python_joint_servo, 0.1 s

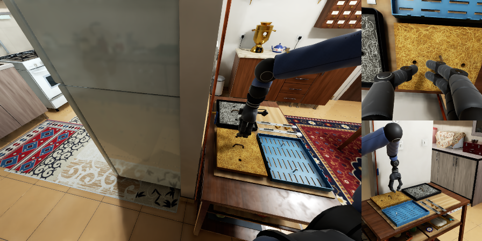R joints -34 123 19 123 -59 12 -14, 593 -480 115, 1 0 -100, -91 42 -1, 18, tips 0 -21 177, 15 19 178, -15 19 178. Torso joints 589. Base. Camera 138 -26 654, 75 -16 -64, -22 -98 0
arm.servo_j([-0.593, 2.152, 0.337, 2.143, -1.031, 0.209, -0.238])
arm.gripper.move(0.018)
arm.move_thumb(0.000, -0.021, 0.177)
arm.move_index(0.015, 0.019, 0.178)
arm.move_middle(-0.015, 0.019, 0.178)
torso.move(0.589)
base.move(0.000, 0.000, 0.000)

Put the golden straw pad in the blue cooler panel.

arm.servo_j([-0.560, 2.126, 0.330, 2.236, -1.051, 0.187, -0.180])
arm.gripper.move(0.017)
arm.move_thumb(0.000, -0.020, 0.177)
arm.move_index(0.015, 0.018, 0.178)
arm.move_middle(-0.015, 0.018, 0.178)
